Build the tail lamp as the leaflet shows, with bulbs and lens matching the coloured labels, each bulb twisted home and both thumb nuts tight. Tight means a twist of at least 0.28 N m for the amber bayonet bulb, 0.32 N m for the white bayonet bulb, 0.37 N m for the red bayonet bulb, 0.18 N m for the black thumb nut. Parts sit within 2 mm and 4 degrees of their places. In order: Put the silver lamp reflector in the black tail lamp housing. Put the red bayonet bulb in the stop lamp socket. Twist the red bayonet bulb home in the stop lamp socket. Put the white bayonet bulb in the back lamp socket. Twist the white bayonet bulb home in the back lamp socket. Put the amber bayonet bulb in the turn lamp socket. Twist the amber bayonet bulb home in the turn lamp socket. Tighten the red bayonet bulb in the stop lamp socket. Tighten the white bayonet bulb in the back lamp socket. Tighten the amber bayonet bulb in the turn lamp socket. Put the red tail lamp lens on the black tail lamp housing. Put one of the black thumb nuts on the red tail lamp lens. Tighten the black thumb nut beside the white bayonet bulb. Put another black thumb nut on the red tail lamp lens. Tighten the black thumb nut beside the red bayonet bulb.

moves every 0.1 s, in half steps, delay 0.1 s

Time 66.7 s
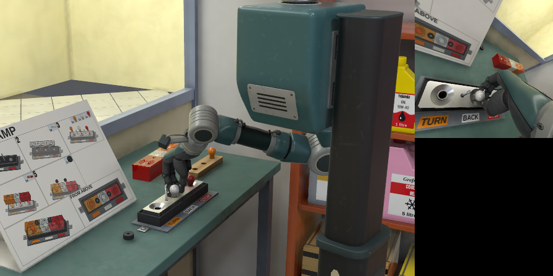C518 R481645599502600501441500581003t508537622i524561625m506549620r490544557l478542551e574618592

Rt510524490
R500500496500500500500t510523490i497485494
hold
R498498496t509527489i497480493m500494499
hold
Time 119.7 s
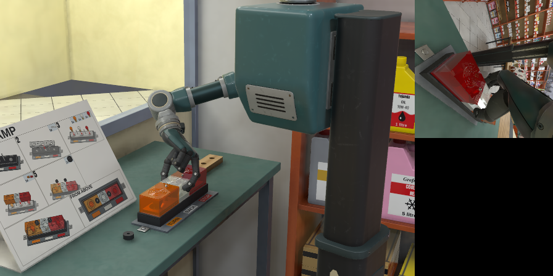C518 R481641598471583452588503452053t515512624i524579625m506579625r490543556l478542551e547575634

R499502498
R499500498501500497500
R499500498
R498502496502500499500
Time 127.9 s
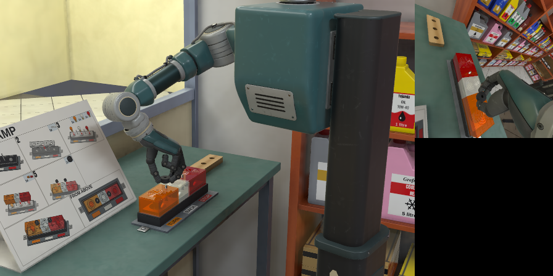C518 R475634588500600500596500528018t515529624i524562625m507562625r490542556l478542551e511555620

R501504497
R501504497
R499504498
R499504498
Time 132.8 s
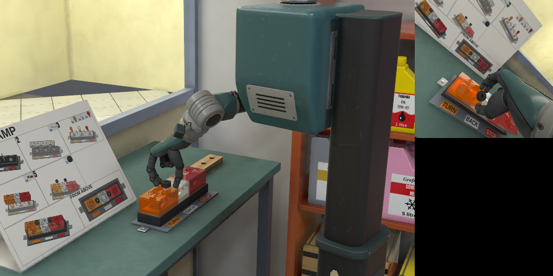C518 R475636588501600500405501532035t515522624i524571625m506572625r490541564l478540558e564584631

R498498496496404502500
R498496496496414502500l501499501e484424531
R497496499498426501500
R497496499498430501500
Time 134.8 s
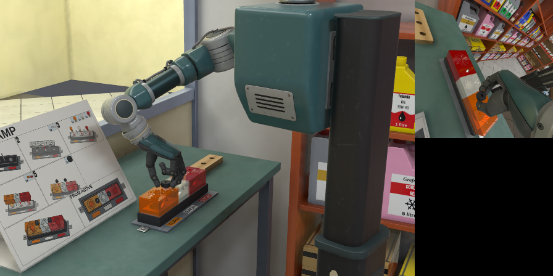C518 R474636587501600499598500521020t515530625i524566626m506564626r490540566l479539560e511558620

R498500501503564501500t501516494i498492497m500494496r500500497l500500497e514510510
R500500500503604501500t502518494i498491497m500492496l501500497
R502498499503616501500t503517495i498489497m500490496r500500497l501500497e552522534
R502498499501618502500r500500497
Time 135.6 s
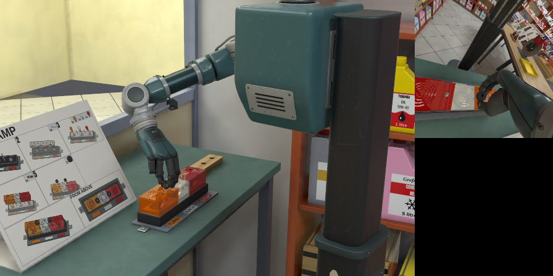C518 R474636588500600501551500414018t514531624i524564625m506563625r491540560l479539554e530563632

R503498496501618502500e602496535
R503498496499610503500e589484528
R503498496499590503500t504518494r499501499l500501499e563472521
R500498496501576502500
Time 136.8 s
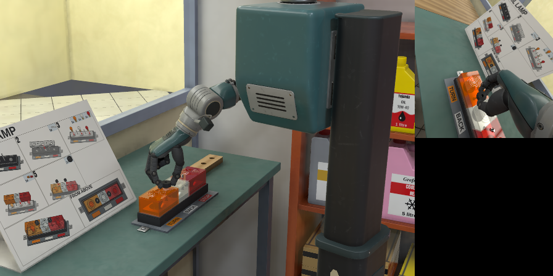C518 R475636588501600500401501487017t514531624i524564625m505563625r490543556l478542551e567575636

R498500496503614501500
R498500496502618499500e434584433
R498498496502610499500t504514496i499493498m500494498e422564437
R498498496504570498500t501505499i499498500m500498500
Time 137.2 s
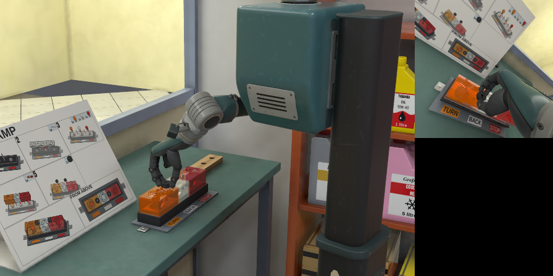C518 R475636588500600499423501563017t515531624i524564625m506563625r490543556l478542551e560593625

R498498496504528498500t500499500i500501500m500501500
Ri500502500m500501500
Rt501499500i500503500m500502500
Rt501499500i500503500m500503500
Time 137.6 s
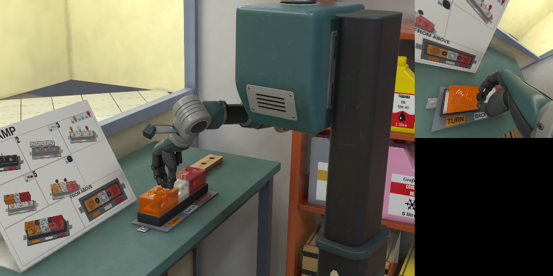C518 R475636588500600499447500585021t514528624i524565625m505564625r490543556l478542551e553598619

Rt501495500i500506500m500506500r500499501l500499501
Rt501493500i500504500m500506500r500499502
Rt501495500i500503500r500498506l501498505
Rm501502500r500499504l500499503
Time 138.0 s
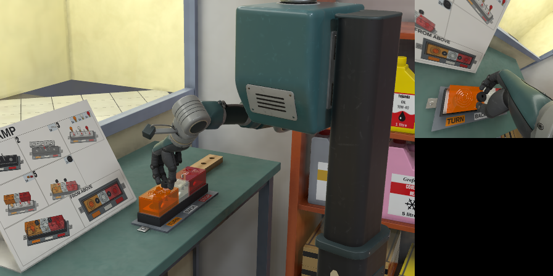C518 R475636588500600500447500584031t515524624i524570625m506569625r490542557l478541552e552598619

R501500497500492500500i500501500r500497504l501499506
R500500500501452502500r500499505
R503500501501408502500l501499504e565436565
R504500500500386500500l500500502
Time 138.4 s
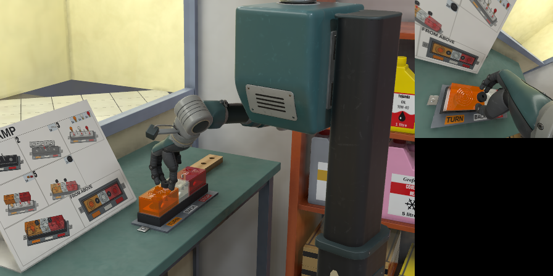C518 R474636588500600500434500576034t515522624i524572625m506571625r490540563l479540557e555596622

R504500498498384501500
R501498497498392501500r500500501e539414549
R498496496498400501500
R498496496498410501500
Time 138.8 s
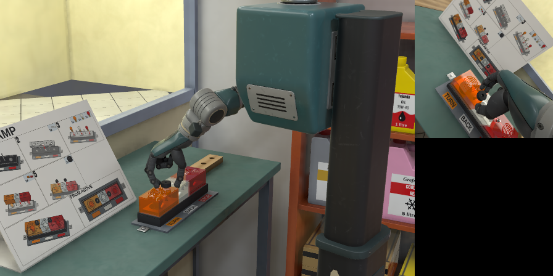C518 R475636588500600501400500503035t515522624i524572625m507571625r490540566l479540559e567578635

R497498499498422501500e476426528
R498498501498430501500
R497496499498432501500
R498498496500430500500
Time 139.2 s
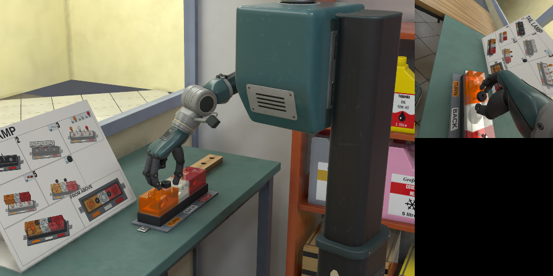C518 R475636588500600501416500445035t515522624i524572625m507571625r490540566l479540559e562563641

R496498497500428500500
R498498496499428498500e455506492
R498498496499414498500
R498498496500394500500e418512477
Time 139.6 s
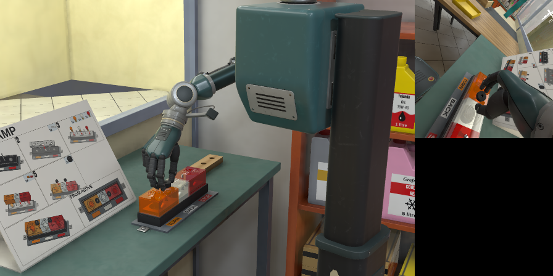C518 R475636588500600500456500410035t515522624i524572625m507571625r490540566l479540559e553561640

R498500496500384500500
R498500496500382500500e399500462
R501500497502382499500
R501500497502382499500e406488454
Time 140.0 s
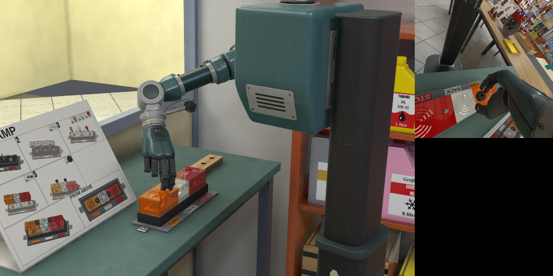C518 R474636588499600500536500407035t515522624i524572625m507571625r490540566l479540559e535563634

R501500497504382498500
R499500498504382498500t500501500i500499500m500499500e427480455
R499500498504382498500t500507500i500493500m500493500
R499498498504386498500t500512500i500489500m500488500
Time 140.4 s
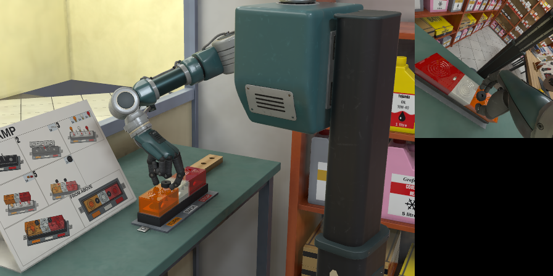C518 R474636588499600499595501468034t515522624i524572625m507571625r490540566l479540559e517560624

R501498497503420501500t500509500i500491500m500492500e472480481
R500500500503468501500t500503499i499500499m500500499r500500499
R498502501503530501500t501508497i499497498m500498497r500500497l500500498
R498502501503584501500t502515494i498494497m499494496
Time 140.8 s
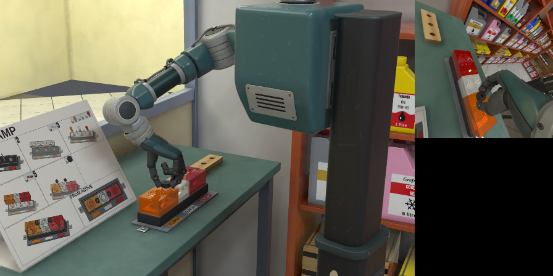C518 R475636588500600499597501525021t515529625i524565626m507564626r490540566l479540559e511556620

R501500502501612502500t502515495i499492498r500500497l501500497e546520532
R503498501500618500500t502513496i499491498m499491497r500500497
R502498499500618500500t502515496i499491498r500500497l501501498
R501498497501618502500r500500497l500500498e582514545
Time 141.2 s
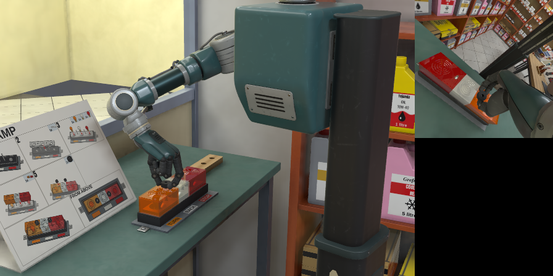C518 R474636588500600500589500454018t515532623i524565625m506564624r490540562l479540557e519561626

R501498497501618502500t502516495i498491498m500491498r500500497l500500498
R501500497499618503500t503517494m500491497l500500498e599504543
R501500497499618503500r500501498l500501498
R501500497501618502500t502515495m500493497r500501498l500501498e598488532
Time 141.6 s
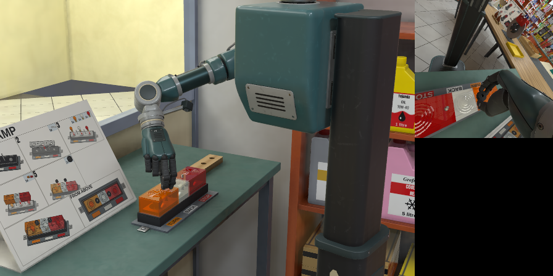C518 R474636588500600501520501402018t515531624i524565625m506563625r490540559l479540554e538563635

R501498497498602501500t502517494i499490497m500492497l500501498e576478524
R501498497499580503500r499501499
R501500497501568502500t502516495i499492497m500493497r499501499l500501499e536472513
R501500497500566500500t501512497i499494498m500495498l500501499e531490507
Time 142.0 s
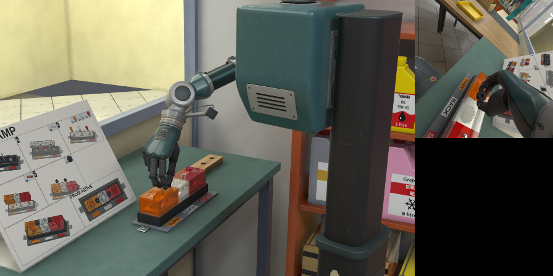C518 R475636588500600500448500415017t515531624i524564625m506563625r490541557l478541552e554559641

R502500495500566500500r500502499e544530497
R502500495500568500500e554564487
R502500495500568500500t502515496m500494498e555584476
R503500496500576500500t503517495i498493498m500493498
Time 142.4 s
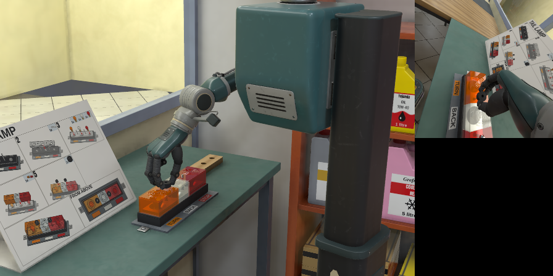C518 R475636588500600500414500450018t514530624i524564625m506563625r490543556l478542551e563564640

R501500497500586500500t504519494i498492498m500492497
R499502498503594501500t504517494m500491496
R499502498503604501500
R499500498502614499500
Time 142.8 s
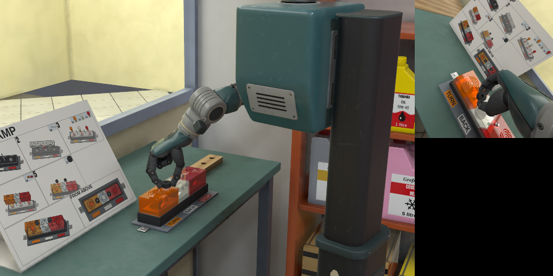C518 R475636588500600500400500509018t514531624i524564625m506564625r490543556l478542551e568581633

R496500497502618499500e427580434
R496500497502606499500t502512496i499494498m499495498e422558441
R498498496502562499500t501503499i500499500m500499500
R499498498502522499500t501500500i500502500m500501500
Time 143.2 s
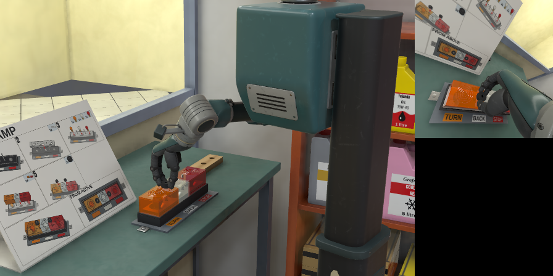C518 R475636588498600499439500579018t514530624i524563625m506563625r490543556l478542551e556597621

Rt501500500i500503500m501502500
Rt502500500i500503500m500503500
Rt501499500i500504500m500503500
R500500496501500497500t502495500i500506500m500506500r500499502l500499501
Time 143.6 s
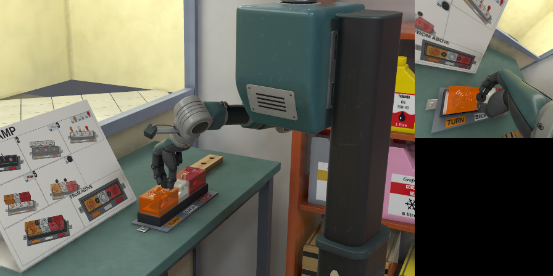C518 R475636588498600500447499585023t513528624i524566625m507565625r490543556l478542551e553598619

Rt502494500r500497503l501498505
Rt501495500m500504500r500498506l500498503
R502502499500486500500t500498500r500499504l501498506
R502502499499442498500
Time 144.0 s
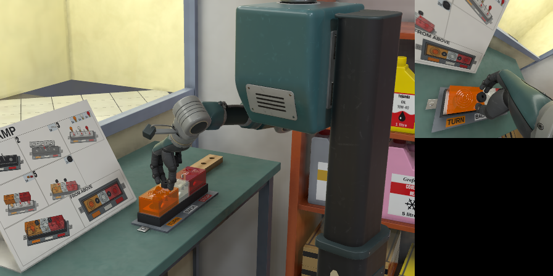C518 R475636588499600500447500585034t515522624i524571625m507571625r490540559l478540554e553598619

R503502501501402497500r500500502l501499504e565432568
R504502500499386498500r500500502
R504500498497386499500r500500502l500500502
R502500495498394501500r500500502e534418548
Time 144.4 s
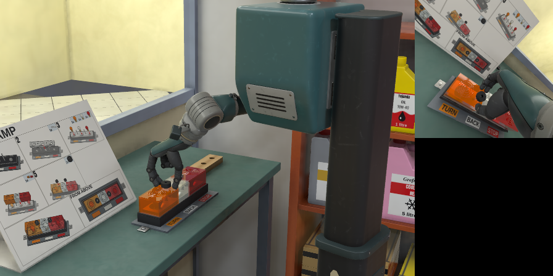C518 R475636589501600501408501539035t515522624i523572625m506571625r490541563l479539559e563586630

R500500496498402501500r500500502
R498500496497412499500i500500501r500500502
R499498498497422499500e475430526
R499498498498428501500
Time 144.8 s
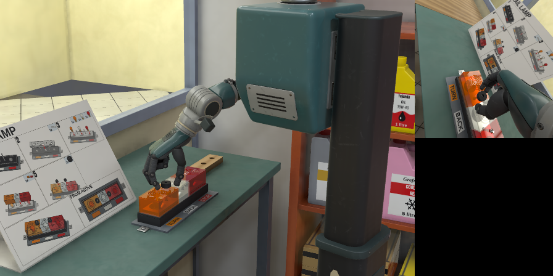C518 R475636588501600501406501467035t515522624i523572625m506571625r490540565l479539560e566570638

R497500499498430501500i501500500
R499500498497428499500
R498500496497428499500
R498500496500422500500e448504491
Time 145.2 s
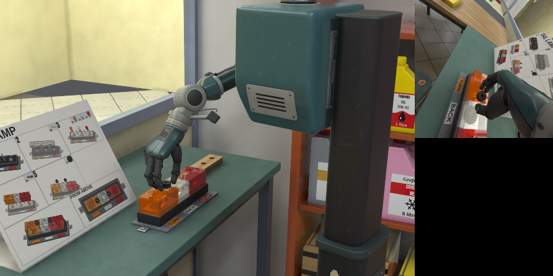C518 R475636589500600500436501423035t515522624i524572626m506571625r490541566l479539560e558562641

R500500496500404500500
R498500496500390500500i499500500e410508475
R498500496499384498500
R499500498499382498500
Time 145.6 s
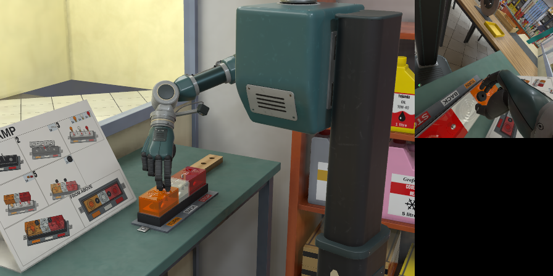C518 R474636588500600500500500400035t515522624i524572625m506571625r490541566l479539560e543563637

R501500497500382500500e403492456
R501500497502384499500
R499500498502384499500
R500500496502382499500t500503500i500496500m500497500e429484454
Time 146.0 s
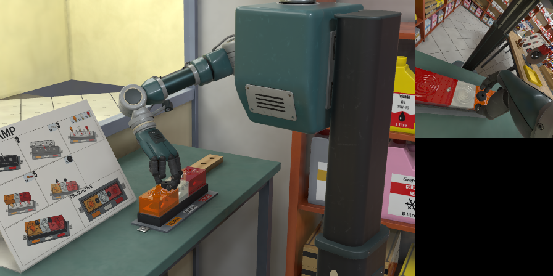C518 R474637588500600499576500436035t515522624i523572625m506571625r490541566l479539560e524562628

R501498497503382501500t500509500i500490500m500491500
R499500498503396501500t500511500i500488500m500489500e458474472
R499500498502438499500t500510500i500494499m500494500
R497500499503492501500t500503500i500501499m500502500
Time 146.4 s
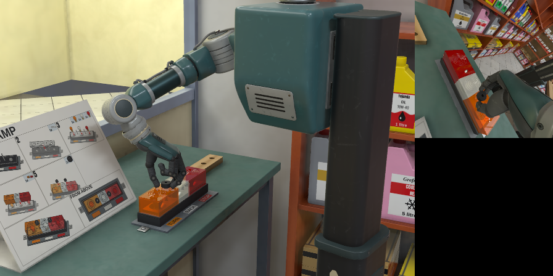C518 R474637588500600499599500514021t515529624i524565626m506565625r490541566l479539560e512558620

R498502501503554501500t500504498i499495498m500498498l500500499
R500502500503598501500t501511496i499490497m499493497r500500497l501500497e534522523
R500500500503614501500t502517494i498486497m499488496
R500500500501616502500t503517495r500500497e561518540
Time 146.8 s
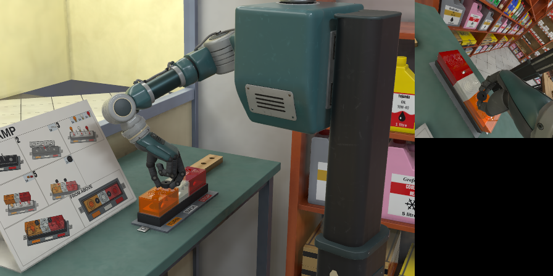C518 R474637588500600500599500484019t514531624i524565625m506565625r490541565l479539559e515560622

R499500498501616502500r500500497l501500497
R499500498501616502500e585510546
R499500498501618502500t503517494r500500497
R499500498501618502500r500500497l500500498
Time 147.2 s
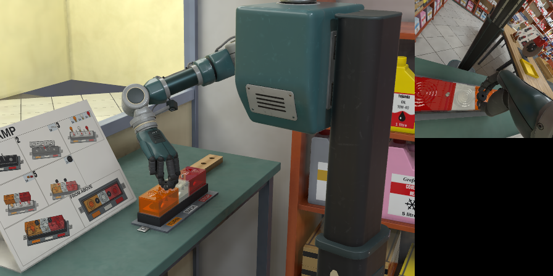C518 R475636588501600500552500414017t515531624i524563626m506563625r490540561l479539555e530563631

R499500498501618502500e602496535
R501500497502612504500
R501500497502596504500r500501498l500501498
R499500498501580502500
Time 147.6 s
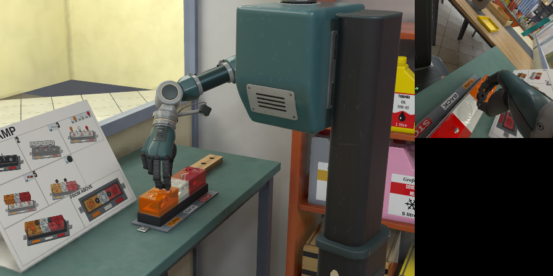C518 R475636588501600500468501405017t515531624i524563626m506563625r491540559l479539553e550562639

R502500499501574502500
R501500497501572502500m500492497r499501499l500501499e551526498
R503500496501572502500e559568483
R503500496502574499500e557588470
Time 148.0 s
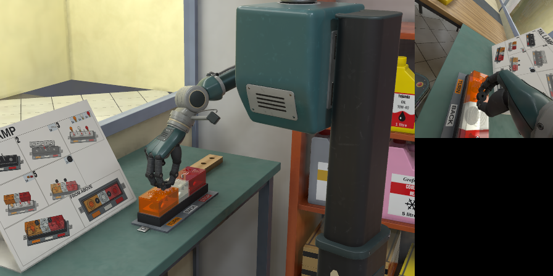C518 R475636588501600499422500438017t515530624i524562626m506562625r490541557l479540552e561563641

R502500499502580499500t504519494r500501499l500501500e541586463
R502502499503588501500
R502502499504596500500
R501502497504608498500
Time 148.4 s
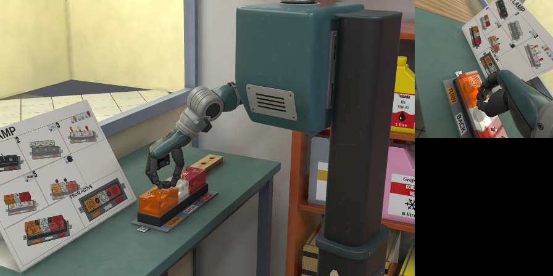C518 R475636588500600499400500492017t515530624i524563626m506563625r490542556l478542551e570581633

R499502498502616499500e447582437
R499500498502618499500
R498500496504600498500t501512497i499494498m500496498
R498500496503556496500t500502500i500499500m500499500
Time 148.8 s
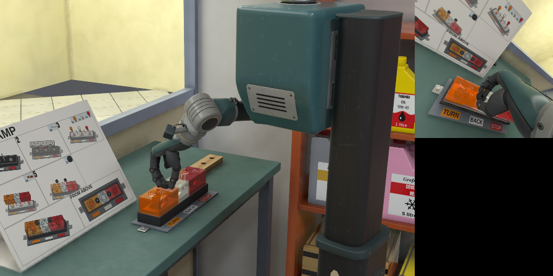C518 R475636589499600499427500569017t516530624i524562626m506562625r490542556l478542551e561598620

Rt501500500i500501500m500501500
Rt501499500i500502500m500502500
R500500496502500499500t501499499i500503500m500503500
R500500496t501499499i500504500m500503500
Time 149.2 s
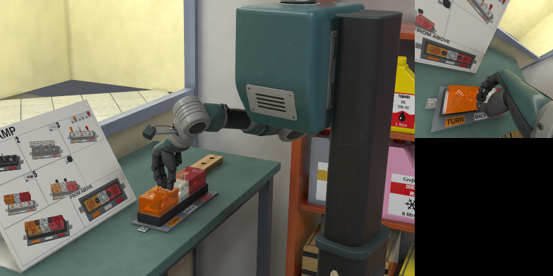C518 R475636589500600500446500584021t515527625i524563626m506563625r490542556l478542551e556603614

Rt501494500i500509500m500507500r500499502l500499502
Rt500494500r500499504l501498503
Rt500496500i500507500m500505500r500497505l501498505
R501500497500496500500r500499506l500499503
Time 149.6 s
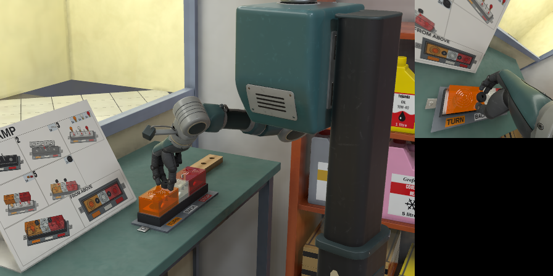C518 R475636589500600500447500585033t515523624i524571626m506570625r490541558l478541553e555603614

R501500497500462500500e525472534
R504500498499420498500r500501503l500500502
R504500500499396498500r500500502
R504500498497388499500i500499499r500500502e563418569
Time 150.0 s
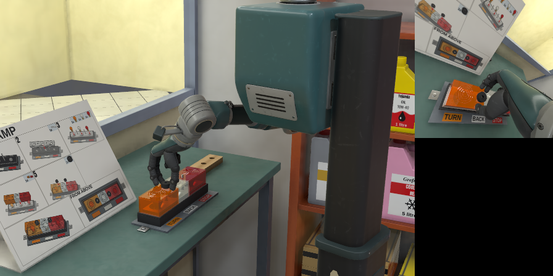C518 R475636589501600500424500566036t515521624i524574625m506572625r490540564l478540556e560597621

R502500495497390499500l500500502
R502500495497396499500i500498500
R500500496496404502500
R499500498496416502500l501500501e483424536
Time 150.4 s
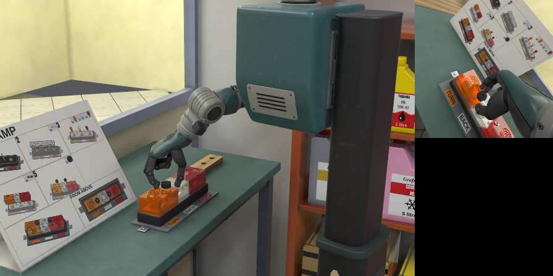C518 R475636588502600501400502491036t515521624i524573625m506572625r490540566l478539559e569581633

R499500498498422501500
R497500499498424501500
R497500499497424499500
R499498498499422498500
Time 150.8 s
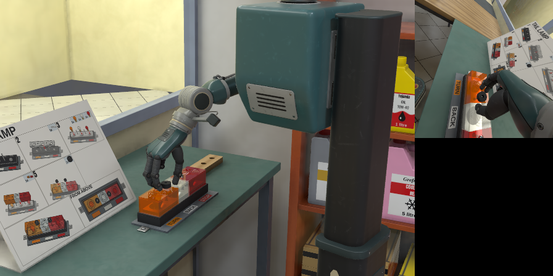C518 R475636588500600501424500435036t515521624i524572625m506572625r490540566l479539559e563568639

R500498496500412500500
R497498495498402501500
R495498496497394499500
R498500496499390498500e402498472
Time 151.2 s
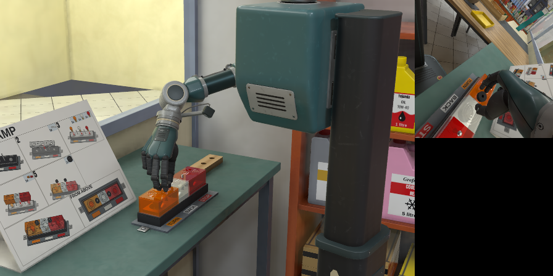C518 R475636588500600500478500402036t515521624i524572625m506572625r490540566l479539559e551568637

R499500498500388500500
R499498498502388499500
R501500497502388499500e406478459
R501500497502388499500i500499500m500499500
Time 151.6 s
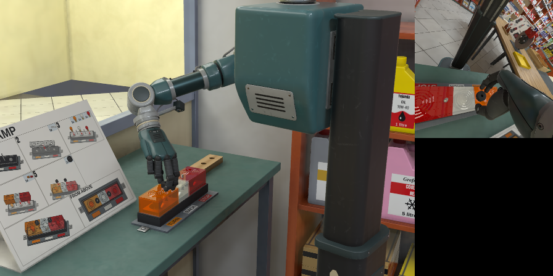C518 R474636588500600499557500418036t515521624i524572625m506572625r490540566l479539559e531568630

R499498498502388499500t500505500i500494500m500494500e430476460
R501500497502390499500t500511500i500489500m500489500
R499500498503420501500i500489500m500489500
R499500498503464501500t500509500i500498500m500495500
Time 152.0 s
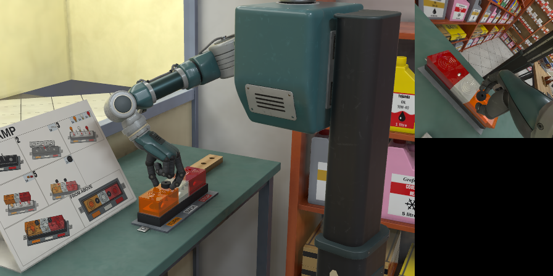C518 R474637588500600499599500487026t515526624i524567625m506566625r490540566l479539559e516563622

R498500501503524501500t500499500i499497499m500499499e505498504
R498502501503580501500t500508497i499493497m500495497r500500499l500500499
R498500501503610501500t502517494i498488496m500490495r500500497l500500497
R500500500503618501500t503522492i498486496m500488495e568520539
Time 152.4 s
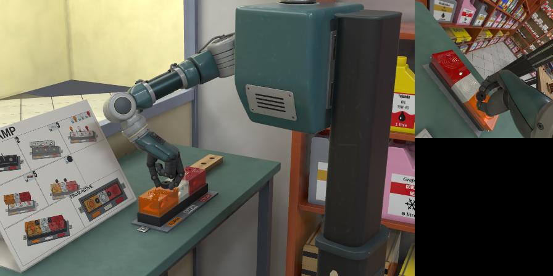C518 R474637588500600499597500475020t515529624i524565626m506563625r490540566l479539559e517563623

R500498500503620501500r500500497
R502498499501620502500t504521493m499489496r500500497l501501498e594510546
R502498499501620502500l501501498
R502498499500620500500r500500497l501501498
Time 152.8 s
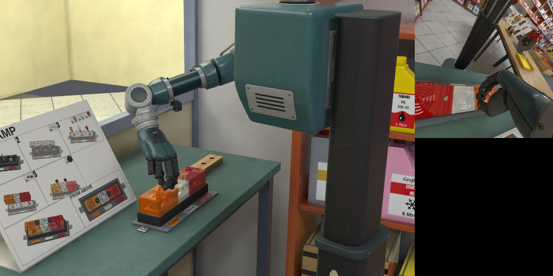C518 R474637588500600500543500410017t514530624i524563625m507562625r490540562l479540556e534566632

R501498497501614502500t505522492r500500497l500500498e599496530
R503498496501606502500
R503500496501598502500r500501497l500500498
R504500495501590502500e567514503
